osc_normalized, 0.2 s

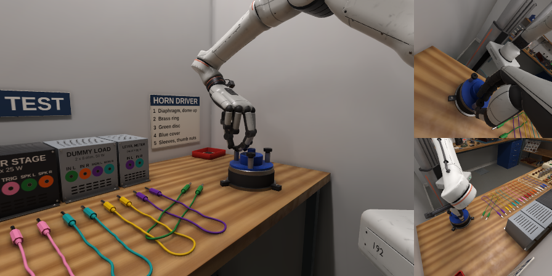R 356 -469 915, 1 1 -100, -68 73 0, 26, tips 22 42 176, 33 89 178, 9 90 177, -15 61 80, -31 59 73. Base. Camera 422 260 1038, 4 -99 -14, -100 -4 0

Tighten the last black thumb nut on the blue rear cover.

[-0.002, -0.003, 0.000, -0.001, 0.007, 0.668, 0.51, 0.000, -0.010, 0.006, 0.000, 0.000, 0.000, 0.000, 0.000, 0.000, 0.007, -0.027, 0.028, 0.005, -0.014, 0.040, 0.000, 0.000, 0.000]
